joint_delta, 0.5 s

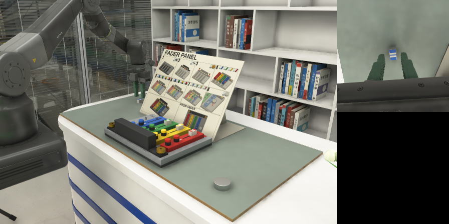R joints -27 70 48 0 62 15, 699 253 48, 0 0 -100, 20 -98 0, 30. Torso joints 449. Base. Camera -120 -880 465, 62 70 -34, 75 -67 -1

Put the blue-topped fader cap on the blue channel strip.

R500520497500482500500
